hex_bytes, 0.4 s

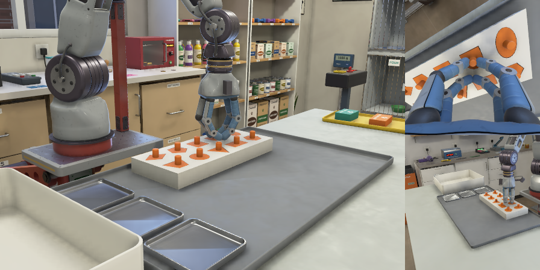R 41 259 940, 0 100 0, 91 0 40, 9, tips 19 -11 146, 18 13 146, -18 6 144, -18 -6 144. Base. Camera 318, 0 27 96, 100 -1 0

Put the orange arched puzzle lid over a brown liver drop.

802800806800800800E4D80178B82980089C83580085381C8007A881F800800800
